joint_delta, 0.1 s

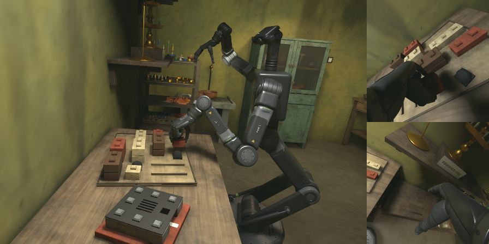R joints 118 41 -63 109 -92 111 -115, 406 -163 1240, 0 0 -100, 100 0 0, 96, tips 15 -12 123, 21 106 124, 4 106 125, -13 107 122, -28 104 102. L joints 14 28 8 128 16 -104 25, 418 353 884, 0 0 -100, -93 -36 0, 33, tips 15 -13 124, 15 -79 125, 6 -44 66, -10 -41 59, -21 -40 53. Torso joints 273. Base. Camera 184 1391 1324, 19 -93 -31, -97 -23 8

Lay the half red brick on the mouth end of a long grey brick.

L478535598523563468474486t501489499i502513499m500500497r500499498l500499498 B500500500
